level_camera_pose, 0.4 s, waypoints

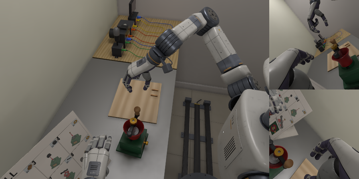R 11 549 538, 0 100 0, -100 0 -5, 44, tips 15 17 124, 24 76 126, 6 77 126, -10 40 66, -21 39 59. L -97 632 290, 3 82 57, -5 57 -82, 96, tips 15 12 123, 21 -106 124, 4 -106 125, -13 -107 122, -28 -104 102. Base. Camera 835, 0 72 69, 100 0 0
R503637385500600500400500495044t500500500i500500500m500500500r500500500l500500500 L476658323503582557495557418096t500500500i500500500m500500500r500500500l500500500 B500500500

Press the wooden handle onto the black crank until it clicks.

done
